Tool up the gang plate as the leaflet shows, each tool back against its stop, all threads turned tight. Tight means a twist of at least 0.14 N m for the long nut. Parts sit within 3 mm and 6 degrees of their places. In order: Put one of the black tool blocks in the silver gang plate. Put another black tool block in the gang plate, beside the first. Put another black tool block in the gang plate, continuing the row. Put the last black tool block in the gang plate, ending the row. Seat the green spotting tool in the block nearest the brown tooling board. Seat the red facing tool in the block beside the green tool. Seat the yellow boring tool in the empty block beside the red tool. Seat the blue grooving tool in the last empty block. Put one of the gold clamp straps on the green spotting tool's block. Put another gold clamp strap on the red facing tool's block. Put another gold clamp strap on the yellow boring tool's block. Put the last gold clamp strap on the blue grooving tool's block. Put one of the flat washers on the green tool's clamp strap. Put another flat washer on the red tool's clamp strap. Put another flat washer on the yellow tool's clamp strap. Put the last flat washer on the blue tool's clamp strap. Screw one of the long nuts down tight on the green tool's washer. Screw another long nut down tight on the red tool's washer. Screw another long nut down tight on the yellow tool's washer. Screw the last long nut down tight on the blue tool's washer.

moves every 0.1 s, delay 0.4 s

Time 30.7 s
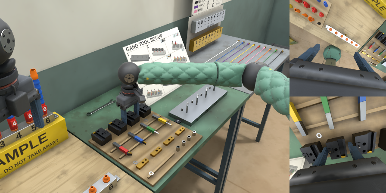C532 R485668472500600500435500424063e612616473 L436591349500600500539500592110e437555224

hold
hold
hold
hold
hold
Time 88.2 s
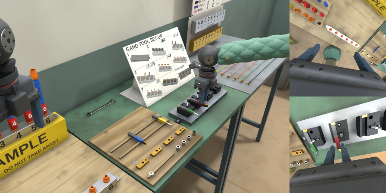C532 R564657492500600500565500576020e683573456 L436591349500600500539500592110e437554223

R445501465
R451507468
R456515471
R467517478
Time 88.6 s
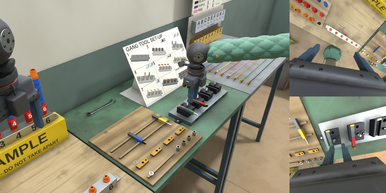C532 R549652483500600500565500576024e673581462 L436591349500600500539500592110e437554224

R480514486
R492507494
hold
hold
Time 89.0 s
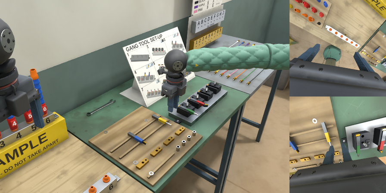C532 R527656470501600500565500576024e654597470 L436591349500600500539500592110e437554224

hold
hold
R500505499e494501502
R500511499e495504501
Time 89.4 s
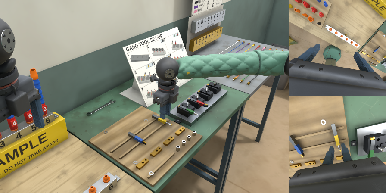C532 R521661467501600500565500576024e648601471 L436591349500600500539500592110e437554224

R500514499e495507501
R502516498
R501511499
R500506499
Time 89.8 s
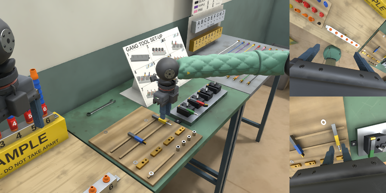C532 R521662467501600500565500576024e648601471 L436591349500600500539500592110e437554224

R500502499
hold
R501498499
R501498499500500501483
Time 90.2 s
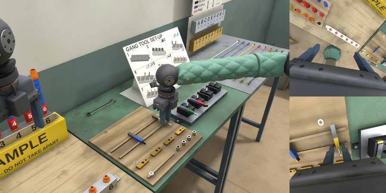C532 R521668467501600500565500576024e647602471 L436591349500600500539500592110e437554224

hold
hold
hold
hold
